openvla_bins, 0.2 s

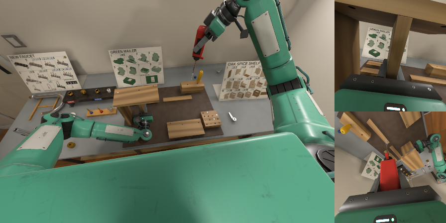R 132 -285 483, -48 29 83, -36 79 -49, 42. L -159 -38 732, -14 -86 49, 99 -12 8, 18. Base. Head -9 58. Camera 761, 0 -52 -85

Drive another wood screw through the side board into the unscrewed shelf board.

128 128 128 128 128 128 73 128 130 131 128 128 128 0 128 128 128 128 128
